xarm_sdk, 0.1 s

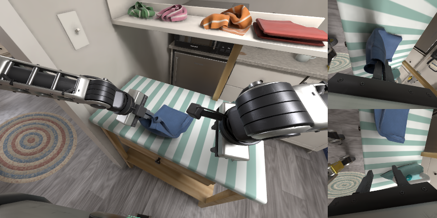R 304 -109 1037, 32 -2 -95, 94 -5 32, 54. L 402 111 978, 39 -43 -81, 81 -26 53, 5. Base. Head 9 49. Camera 117 11 1354, 65 10 -75, 15 -99 0
right.set_servo_cartesian([303.9, -109.4, 1036.6, 161.1, 0.2, 87.1])
right.set_gripper_position(415)
left.set_servo_cartesian([402.4, 110.6, 977.9, 147.1, 14.2, 63.0])
left.set_gripper_position(36)
base.move(0.0, 0.0, 0.0)
head.move(8.5, 48.7)

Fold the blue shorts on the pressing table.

right.set_servo_cartesian([303.7, -109.4, 1036.5, 161.1, 0.2, 87.1])
left.set_servo_cartesian([408.0, 108.6, 981.0, 150.1, 14.5, 63.8])
left.set_gripper_position(0)
head.move(8.5, 48.6)
